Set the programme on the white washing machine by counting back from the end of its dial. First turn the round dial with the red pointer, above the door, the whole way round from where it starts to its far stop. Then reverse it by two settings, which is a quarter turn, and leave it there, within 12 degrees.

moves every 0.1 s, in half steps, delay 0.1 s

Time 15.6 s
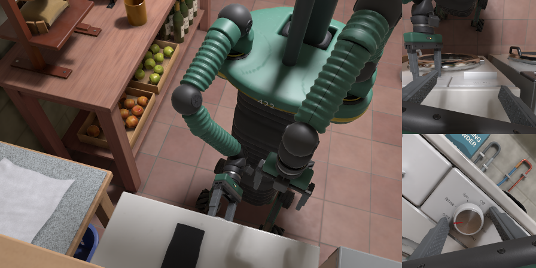C555 R511762355470500405445418517075e489697429 L550716358500600500586500449110e591608412

R514498544508500498500
R517500554511500496500
R517500555513500494500
R515500550511500495500
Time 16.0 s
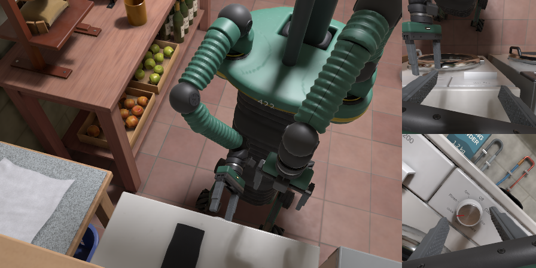C555 R514762364470506405444418512075e487695429 L550716358500600500586500449110e591609412

R512500538508500498500
R508498525504500501500
R504498513502500499500
hold
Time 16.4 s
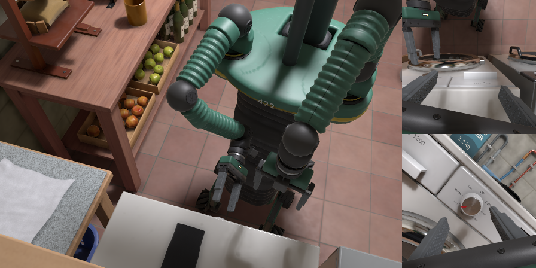C555 R516762372471513405442419507075e485695430 L550716358500600500586500449110e591609412

hold
hold
hold
hold
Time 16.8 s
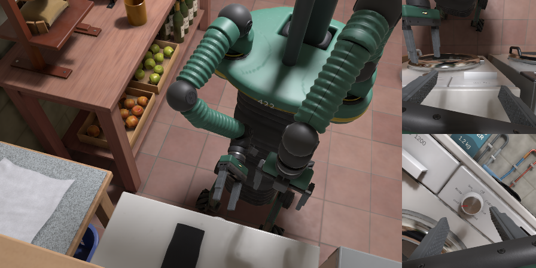C555 R517763372471514405441419507075e485695430 L550716358500600500586500449110e591609412

hold
hold
hold
hold
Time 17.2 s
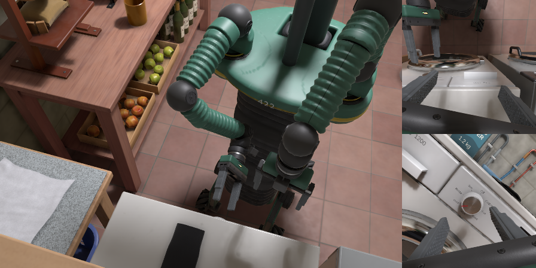C555 R517763372471514405441419507075e485695430 L550716358500600500586500449110e591609412

done
